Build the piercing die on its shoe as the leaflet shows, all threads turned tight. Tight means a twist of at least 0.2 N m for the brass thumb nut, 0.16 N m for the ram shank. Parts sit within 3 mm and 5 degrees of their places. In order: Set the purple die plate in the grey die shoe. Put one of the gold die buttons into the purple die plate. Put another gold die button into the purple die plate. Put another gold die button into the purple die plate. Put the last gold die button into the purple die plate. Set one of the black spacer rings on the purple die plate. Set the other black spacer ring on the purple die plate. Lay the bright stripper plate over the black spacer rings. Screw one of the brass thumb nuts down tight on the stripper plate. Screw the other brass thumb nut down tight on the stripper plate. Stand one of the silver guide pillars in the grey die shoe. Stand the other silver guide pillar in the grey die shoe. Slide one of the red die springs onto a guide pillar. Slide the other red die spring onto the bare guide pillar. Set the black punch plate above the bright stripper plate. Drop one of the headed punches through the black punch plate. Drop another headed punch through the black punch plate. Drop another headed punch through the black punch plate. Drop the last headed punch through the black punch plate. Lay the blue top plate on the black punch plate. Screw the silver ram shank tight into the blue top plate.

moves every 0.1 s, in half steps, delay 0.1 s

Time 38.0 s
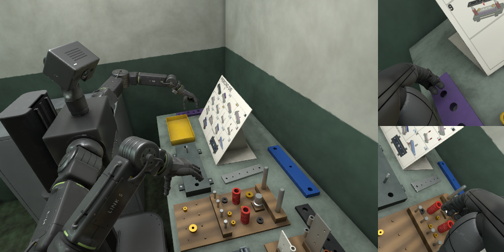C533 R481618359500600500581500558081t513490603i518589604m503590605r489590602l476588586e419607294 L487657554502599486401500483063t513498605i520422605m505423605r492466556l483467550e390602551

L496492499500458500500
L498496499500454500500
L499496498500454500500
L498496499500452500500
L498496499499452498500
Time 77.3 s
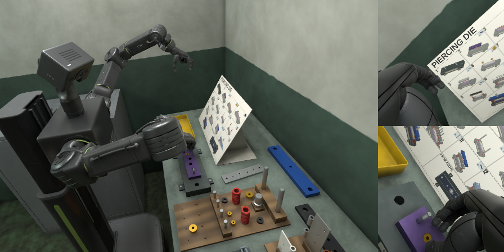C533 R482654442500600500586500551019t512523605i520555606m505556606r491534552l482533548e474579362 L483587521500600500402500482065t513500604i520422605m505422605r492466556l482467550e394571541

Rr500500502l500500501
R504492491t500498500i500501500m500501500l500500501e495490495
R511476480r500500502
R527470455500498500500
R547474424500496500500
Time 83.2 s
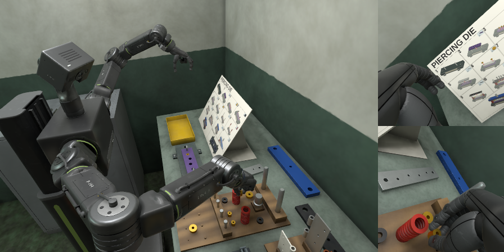C533 R526646377501600498576500565005t512530604i521547606m505548605r492535549l482534543e453590314 L483587521500600500402500482065t513500604i520422605m505422605r492466556l482467550e394571541

R425472602492500492500
R418494608492500492500
R417510610492500492500e534470549
R417518610492500492500e542468561
R415520613492500492500i497492497r500501499
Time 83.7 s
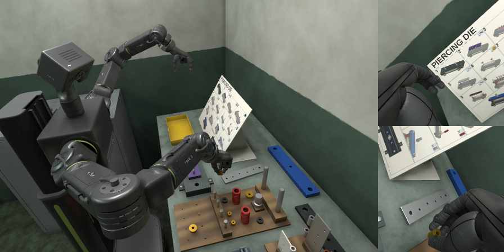C533 R511644399507599491576500565005t512530604i521547606m505548605r492535548l482535543e458583321 L483587521500600500402500482065t513500604i520422605m505422605r492466556l482467550e394571541

R415520613492500492500
R415520613492500492500
R417520610492500492500
R417520610492500494500e551486625
R420520607492500494500e543486633
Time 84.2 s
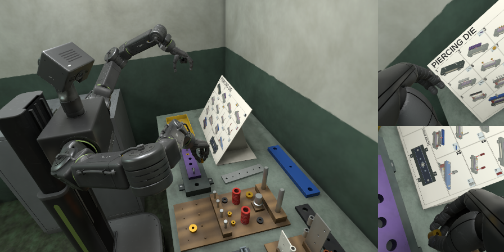C533 R494648422513598484576500565005t512530604i520547606m504548605r492536547l482535542e469579342 L483587521500600500402500482065t513500604i520422605m505422605r492466556l482467550e394571541

R430524590494500493500e534494621
R451530561e523508589
R472530533
R487524512
hold
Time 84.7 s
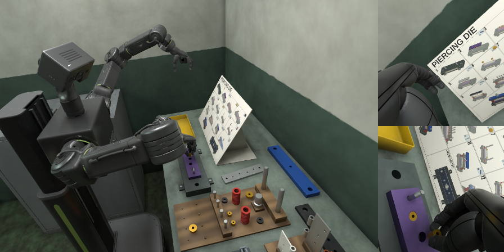C533 R484654435516597482576500565005t512530604i520547606m504548605r492536547l482535542e474579359 L483587522500600500402500482065t513500604i520422605m505422605r492466556l482467550e394571541

hold
R498500499
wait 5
R499500496
hold
hold
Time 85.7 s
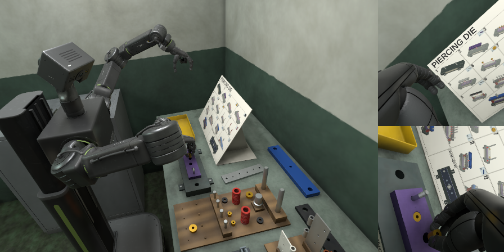C533 R484655435516597482576500565005t512530604i520547606m504548605r492536547l482535542e475581360 L483587521500600500402500482065t513500604i520422605m505422605r492466556l482467550e394571541

hold
R499506496
R500512494504500501500t500513495m501494498
R498514494
R498510494
R498504499
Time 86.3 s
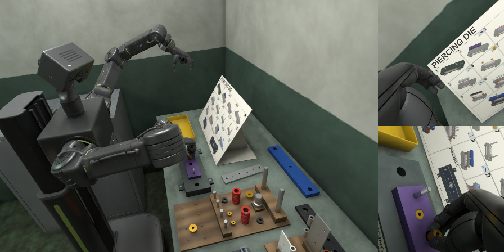C533 R484657435515597483576499565005t511530604i520547606m506549606r492536547l482535542e475582359 L483587521500600500402500482065t513500604i520422605m505422605r492466556l482467550e394571541

R498502501
R499500502
R501500502
R500500500505500505500t503513496i499493497m499493497
R499500496513500511500
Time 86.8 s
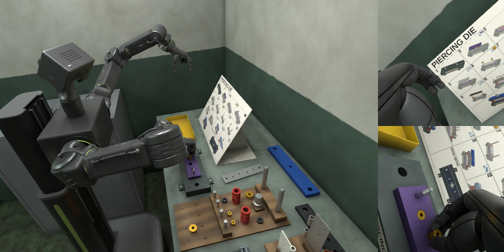C533 R484657435515598484576499565005t510530604i520546606m506549606r492536547l482535542e475583359 L483587521500600500402500482065t513500604i520422605m505422605r492466556l482467550e394571541

R502500491521500517500
R503500489524500520500
R504502491524500520500
R502502493521500517500t502510497i499495498m500494497
R501502496t501503499i500498499m500498499
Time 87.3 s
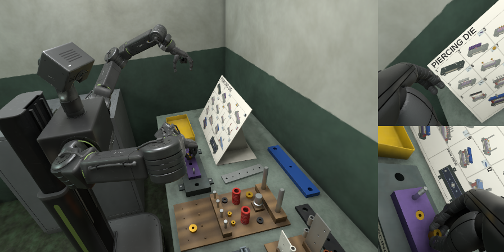C533 R485658434502600499576499565005t511530604i520546605m506549606r492536547l482535542e474588348 L483587521500600500402500482065t513500604i520422605m505422605r492466556l482467550e394571541

Rt500499500i500501500m500501500
R499498498t500499500m500502500
Rt500499500i499502500m500502500
R499496498t500498500i500502500m500503500
R499492498t500494500i500508500m500506500r500499501l500500501
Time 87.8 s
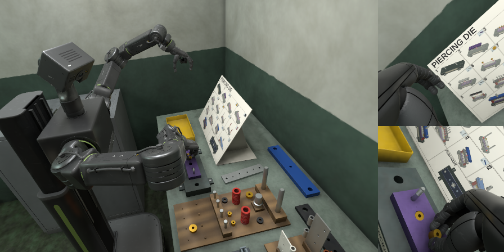C533 R485658434500600502576499565009t511528605i520548605m506551606r492536547l482535542e474589347 L483587521500600500402500482065t513500604i520422605m505422605r492466556l482467550e394571541

R497482497498498501500t501495500m500505500l500499503e496482501
R498476499496498499500t501497500m500502500r500498505l500499505e495472505
R498478499i499502500r500499503
Rr500499506l500500502
Rl500500501
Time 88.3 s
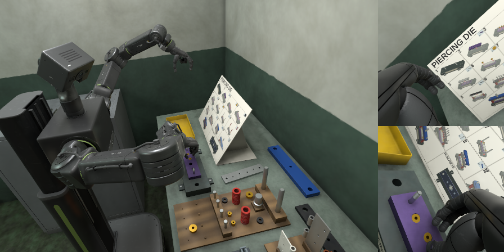C533 R485654434500600500576500565020t512523605i520556605m506555606r492534552l482534547e473585347 L483587521500600500402500482065t513500604i520422605m505422605r492466556l482467550e394571541

Rr500500504l500500501
Rl501499503
hold
R499488496
R502468491
R511456472500494500500t501499500i500501500m500501500
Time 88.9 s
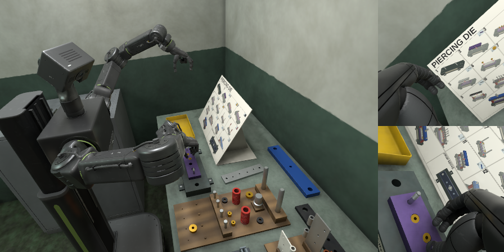C533 R485654434500600500576500565020t512523605i520556605m506555606r492534556l482533550e473584347 L483587521500600500402500482065t513500604i520422605m505422605r492466556l482467550e394571541

R524456444500480500500
R538468415500468500500
R551482392500460500500e443508385
R557492383500456500500e439516392
R559498378500454500500
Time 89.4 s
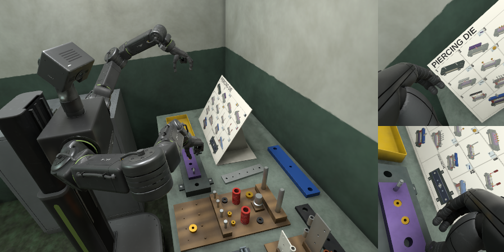C533 R492647420500600500563500578022t513522605i520557605m506556606r492534556l482533550e463583328 L483587521500600500402500482065t513500604i520422605m505422605r492466556l482467550e394571541

R559500378500454500500
R559500378500454500500
R559498378500454500500
R557500376500454500500
R557500378499454498500e480534474
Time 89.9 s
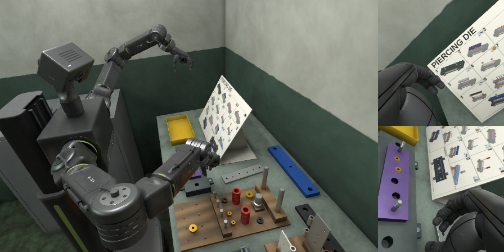C533 R504647395499600500536501593022t513522605i520557605m506556606r492534556l482533550e453593313 L483587521500600500402500482065t513500604i520422605m505422605r492466556l482467550e394571541

R557500378499454498500e495524491
R555506385499454498500e507520502
R550516395500458500500e515522510
R538528419500466500500e519518516
R521538450
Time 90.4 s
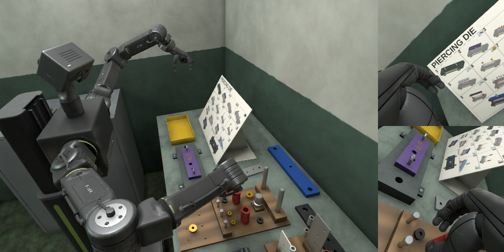C533 R516649371500600501505499600022t513522605i520557605m506556606r492534556l482533550e453598312 L483587521500600500402500482065t513500604i520422605m505422605r492466556l482467550e394571541

R510536476
R502526491
R499514498
hold
hold
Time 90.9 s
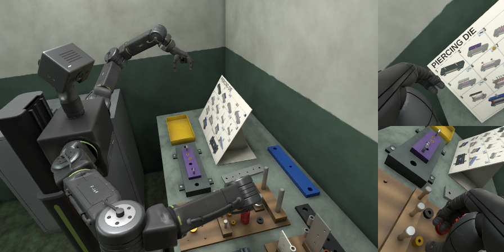C533 R518654366500600500499500600022t513522605i520557605m506556606r492534556l482533550e455599313 L483587521500600500402500482065t513500604i520422605m505422605r492466556l482467550e394571541

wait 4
R496498501
hold
hold
hold
R498522501
R498544501
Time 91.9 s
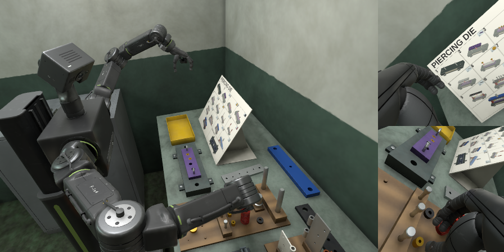C533 R518655366500600500499500600022t513522605i520557605m506556606r492534556l482533550e455600313 L483587521500600500402500482065t513500604i520422605m505422605r492466556l482467550e394571541

R498560501
R498558501
R498542501
Rt500503500i500497500m500496500
R498508501t500506500i500495500m500494500
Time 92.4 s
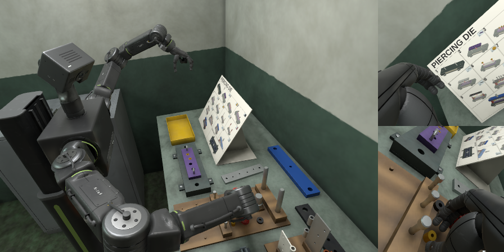C533 R518665366499600500499500600022t513522605i520557605m506556606r492534556l482533550e456604314 L483587521500600500402500482065t513500604i520422605m505422605r492466556l482467550e394571541

Ri500494500m500494500
R498502501t500505500i500494500m500494500
Rt500505500i500494500m500494500
Rt500501500i500494500m500494500
Rt500504499i500498499m499498499
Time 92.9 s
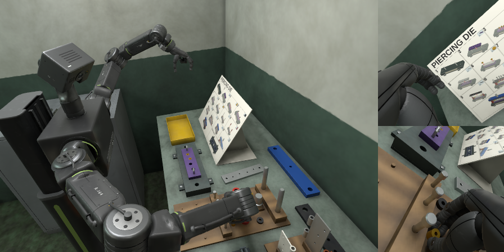C533 R518666367500600500499500600009t513528605i520549606m506548606r492534556l482533550e456604314 L483587521500600500402500482065t513500604i520422605m505422605r492466556l482467550e394571541

R498500499t501510497i499497498m499497497r500500498l500500499
Rt501516494i499496497m499495496l500500498
Ri499494498r500500497l501500498
Ri498491497m500495498l501500498
R498496501t502511496m500495498r500500498l501500498
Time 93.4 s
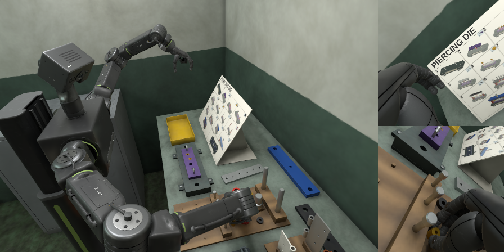C533 R518666366500600500499500600004t512531604i521550606m505546604r492534553l483533548e456604314 L483587521500600500402500482065t513500604i520422605m505422605r492466556l482467550e394571541

R498494501i498489496r500500498l500500498
R498480501i498489496r500500498l500500498
R498460501
R494436508r500500498l500500498e495472497
R487414520e493464496
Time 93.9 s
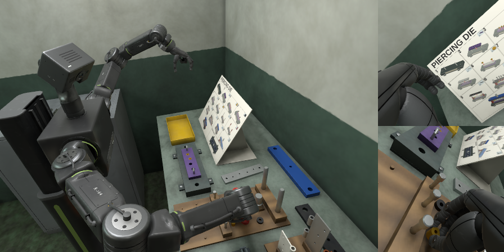C533 R518664367500600500499500600004t513531604i521550606m505545604r492534551l483533546e455603314 L483587521500600500402500482065t513500604i520422605m505422605r492466556l482467550e394571541

R477408536499508498500e487460491
R467418553496520495500m500497499r499501498l500501499
R457440570495532491500
R449460587495542489500
R442474599497546488500
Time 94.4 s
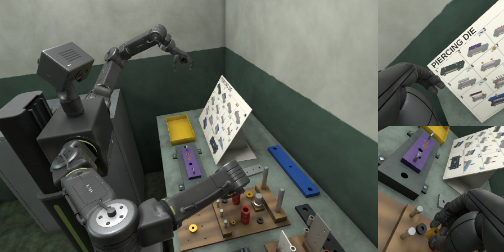C533 R513647376503600497511502599004t513531604i521550606m505545605r491535548l482534544e451595311 L483587521500600500402500482065t513500604i520422605m505422605r492466556l482467550e394571541

R437484609496548487500e503460512
R432490614496548487500e518452528
R431492617496548487500e534446547
R431492617497548488500e547444566
R433492616497548488500e560444587
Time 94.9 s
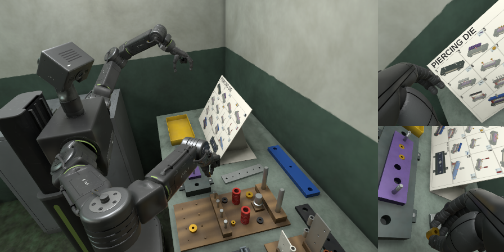C533 R500644398511599490544504590004t513531604i521550606m505545605r491535548l482534544e455585317 L483587521500600500402500482065t513500604i520422605m505422605r492466556l482467550e394571541

R434496614497548488500e567448606
R437498611498548486500e569454628
R442514599499544488500
R452538582499534490500i497488496m500498499r500501499l500501499
R466554557500524494500
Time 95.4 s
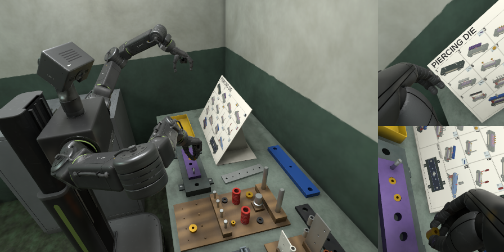C533 R488644421515597483570502571004t513531604i521550606m505545605r491535548l482534544e469577342 L483587521500600500402500482065t513500604i520422605m505422605r492466556l482467550e394571541

R480560533
R491548511
R496532501
hold
R498506499
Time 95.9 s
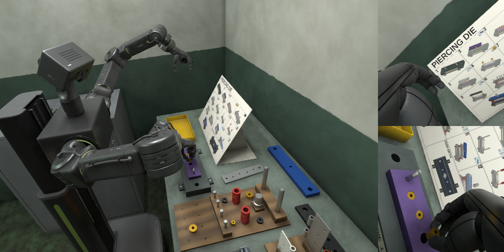C533 R485654427516597482576500565004t513530604i520550606m505545605r491536547l482535543e473582350 L483587521500600500402500482065t513500604i520422605m505422605r492466556l482467550e394571541

hold
hold
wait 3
R499498496
hold
R499498496
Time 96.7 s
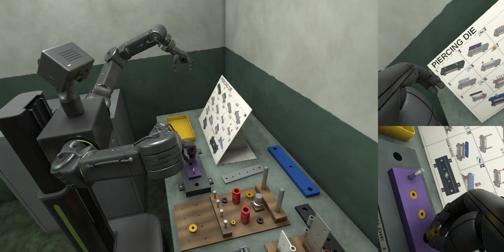C533 R485655427516597482576500565004t513530604i520550606m505545605r491536547l482535543e473583350 L483587521500600500402500482065t513500604i520422605m505422605r492466556l482467550e394571541

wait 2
R501502496503500497500
R500506494507500496500e499506488
R499508490511500495500
R499508490511498495500
R498506492
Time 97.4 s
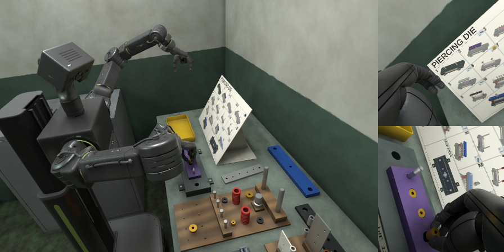C533 R485656426517597485576497565004t513530604i520550606m505545605r491536547l482535543e473583348 L483587521500600500402500482065t513500604i520422605m505422605r492466556l482467550e394571541

R496506495
R496504499502500499500t503511497i498488495m500499500r500501500
R498504501
R499502502
R501500502
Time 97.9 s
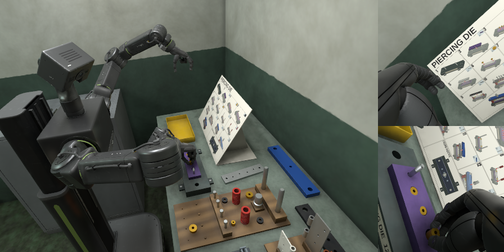C533 R485657425519598488575493566005t513529604i520549606m505546605r491536547l482535543e473585346 L483587521500600500402500482065t513500604i520422605m505422605r492466556l482467550e394571541

R500500500505500505500
R501500496513500511500
R502500491521500517500
R503502489526500520500
R504502491524500520500
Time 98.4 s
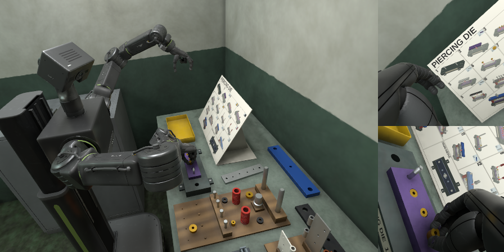C533 R485657426513599496576493565005t513529604i520549605m505545605r491536547l482535543e471588340 L483587521500600500402500482065t513500604i520422605m505422605r492466556l482467550e394571541

R504504493519500517500t502510497i498492497
R503502495513500511500t501503499i499497499
R501500496t500499500i500501500m500501500
R499498498502500501500t500498500i500501500m500502500
R498498499t500498500i500501500m500503500
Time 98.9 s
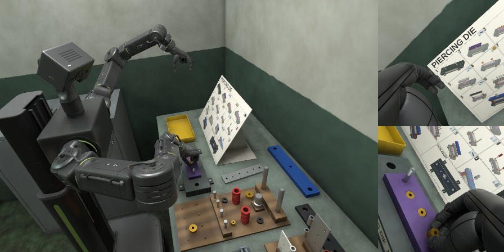C533 R486658425503600507576493564007t513528605i520550606m505546605r491536547l482535543e469591335 L483587521500600500402500482065t513500604i520422605m505422605r492466556l482467550e394571541

R498496499t500497500i500502500m500503500
R498494499t500495500i500505499m500507500r500499501l500500501
R498488501496500501500t500496500m500507500r500500503l501498502e501480510
R497484503491500505500t500498500i500503500r500499504l500499504
R497482505489500505500l500499503
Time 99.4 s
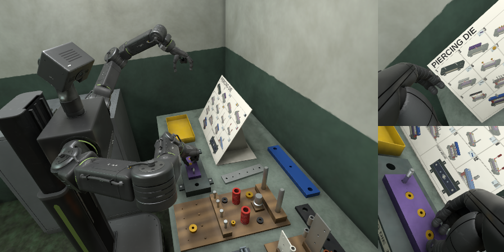C533 R486657425503600506576494564019t513523605i520555605m505554605r492536549l482534544e470588336 L483587521500600500402500482065t513500604i520422605m505422605r492466556l482467550e394571541

R497484503489500505500r500497504
R496488501492500502500r500499504l500500503
R498492499r500499503
R498496499498500501500
Rr500500501
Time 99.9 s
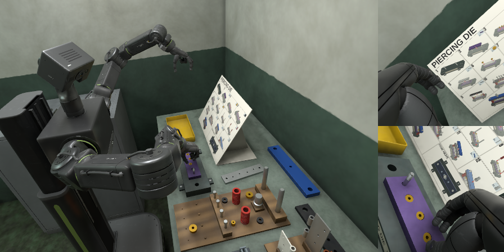C533 R485654425500600500576500565020t513523605i520556606m505555605r492534555l482533549e470585339 L483587521500600500402500482065t513500604i520422605m505422605r492466556l482467550e394571541

Rl501500501
hold
R499488496
R502468491
R507456481500506500500t500499500i500501500m500502500
R514458469498520501500
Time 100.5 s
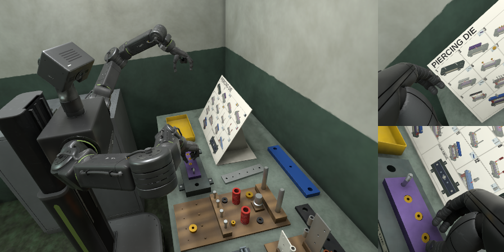C533 R485652425500600499576500565020t513523605i520556606m505555605r492534555l482533550e469583337 L483587521500600500402500482065t513500604i520422605m505422605r492466556l482467550e394571541

R523472456494534500500
R528488444492542500500e487486485
R532498437492546500500e487488485
R533502433492546500500
R533502433492548500500
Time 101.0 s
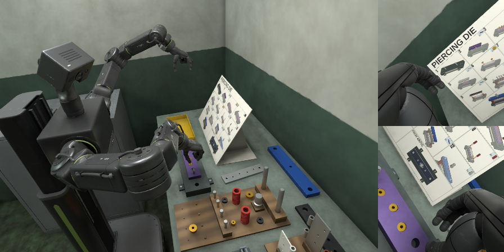C533 R491648415499600496590503544022t513522605i520557606m505557605r492534555l482533550e465580333 L483587521500600500402500482065t513500604i520422605m505422605r492466556l482467550e394571541

R533502431492548500500
R533502433492548500500
R535504432492546500500e492492492
R535504432490546501500e492480500
R533504433490546501500e492476502
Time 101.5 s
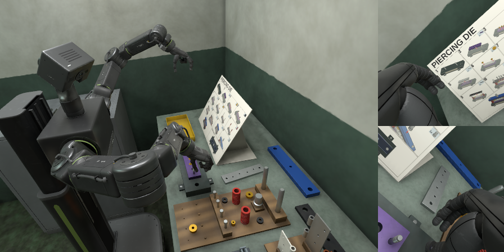C533 R498648401496600491599505511022t513522605i520557606m505557605r492534555l482533550e463579330 L483587521500600500402500482065t513500604i520422605m505422605r492466556l482467550e394571541

R533502433492548500500e493476506
R533502433492548500500e494474510
R535502432492548500500e496478509
R535504432492546500500e498478515
R533502433492546500500e499478517
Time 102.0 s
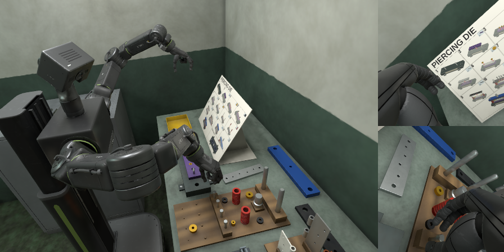C533 R505649387491599488597506477022t513522605i520557606m505557605r492534555l482533550e462575331 L483587521500600500402500482065t513500604i520422605m505422605r492466556l482467550e394571541

R533502433492546500500e501480518
R533502433492546500500e502478522
R535502432490546501500e505484524
R535502432490546501500e508494521
R535502430492548500500e510506514
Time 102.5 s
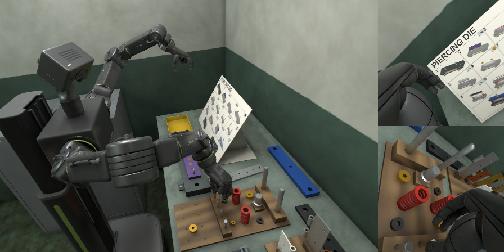C533 R512650373486598486584504446022t513522605i520557606m505557605r492534555l482533550e462571335 L483587521500600500402500482065t513500604i520422605m505422605r492466556l482467550e394571541

R533504433492546500500e513508515
R532506435492546500500e514504521
R526512445492538500500e516504527
R518520462494526500500
R510524476496514499500
